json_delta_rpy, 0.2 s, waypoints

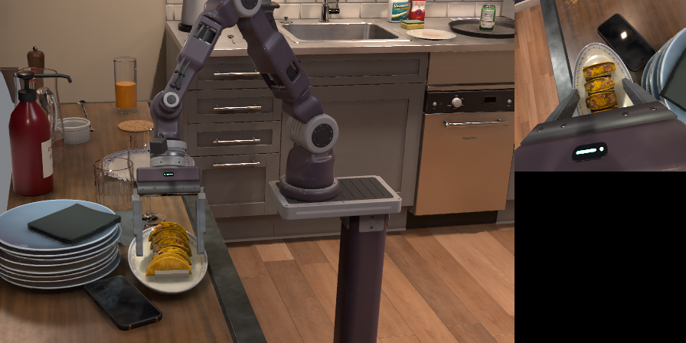R 438 257 994, 3 49 -87, 100 -7 0, 96. Camera 601 1633 1656, -21 -91 -35, -98 21 3

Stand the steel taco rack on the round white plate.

{"arm": {"position": {"x": 0.0, "y": 0.1, "z": -0.1}, "grip": 0.51}}
